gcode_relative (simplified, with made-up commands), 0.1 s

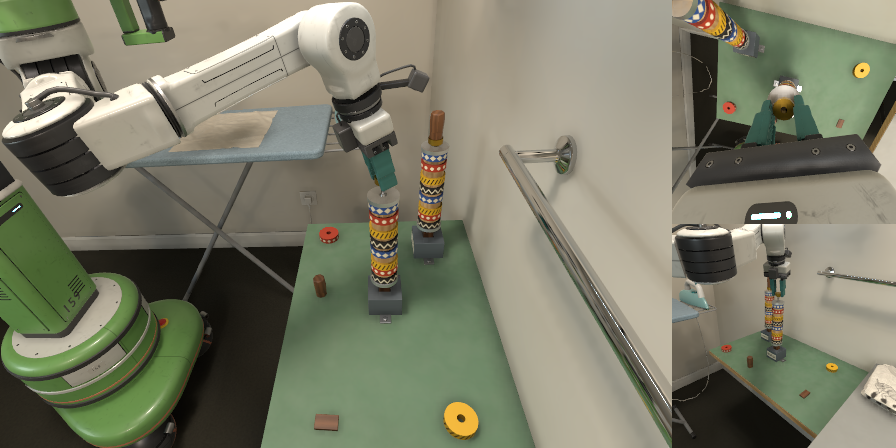R 917 -145 323, 24 10 -97, 38 -93 0, 29. Base. Camera 904 -669 640, -11 78 -62, 99 7 -9

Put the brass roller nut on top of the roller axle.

G91 G1 X0.2 Y0.0 Z-3.8 A0.0 B0.0 C0.0 S0.0
